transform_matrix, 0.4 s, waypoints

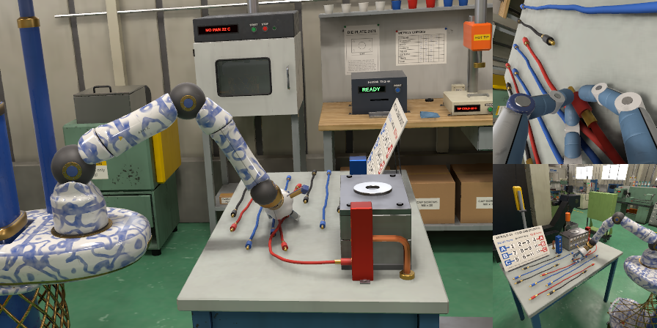R 607 300 862, 25 81 -53, -15 -50 -85, 11, tips 0 -10 144, 13 6 145, -14 4 145. Base. Camera 603 -1600 1525, -6 96 -26, 100 4 -6
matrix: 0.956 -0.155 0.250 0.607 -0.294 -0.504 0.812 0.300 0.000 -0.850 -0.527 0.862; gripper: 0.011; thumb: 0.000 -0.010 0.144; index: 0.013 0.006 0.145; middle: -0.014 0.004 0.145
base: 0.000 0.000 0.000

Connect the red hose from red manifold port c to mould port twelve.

matrix: 0.956 -0.122 0.268 0.606 -0.294 -0.415 0.861 0.300 0.006 -0.901 -0.433 0.863; gripper: 0.000; thumb: 0.000 -0.007 0.143; index: 0.004 0.003 0.141; middle: -0.005 0.003 0.141
